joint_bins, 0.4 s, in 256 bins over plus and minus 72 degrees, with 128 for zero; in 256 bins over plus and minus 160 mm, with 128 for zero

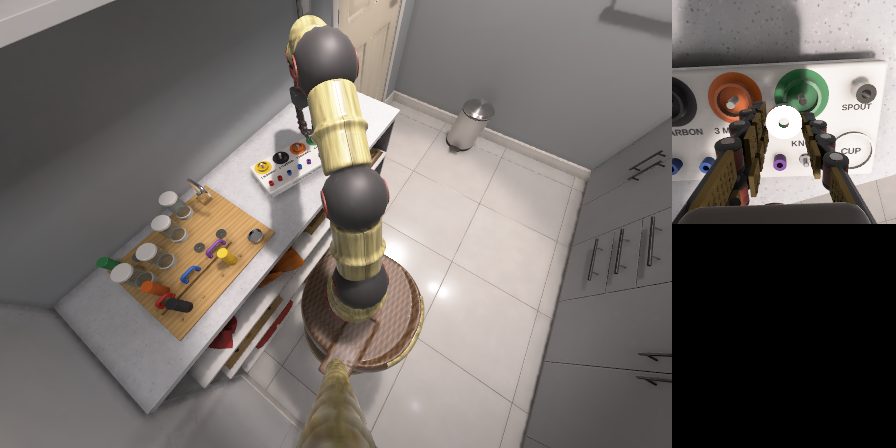R joints 42 26 26 68 0 61 -23, 535 -455 117, -2 1 -100, -32 -95 -1, 33. Torso joints 178. Base. Camera 12 133 799, 25 -37 -89, -83 -55 0

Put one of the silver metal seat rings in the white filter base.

130 132 127 124 129 128 124 54 128 128 128 128
